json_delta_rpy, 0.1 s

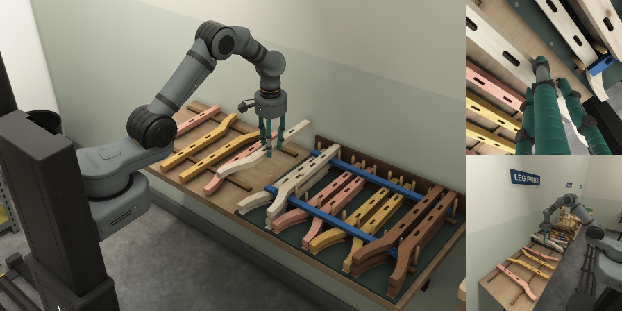R 626 -95 127, -1 0 -100, 1 -100 0, 44. Base. Camera -530 -1069 1159, 58 58 -57, 68 -73 -5

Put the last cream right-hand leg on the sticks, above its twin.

{"arm": {"position": {"x": -0.1, "y": -23.7, "z": -1.7}, "grip": 0.25}}
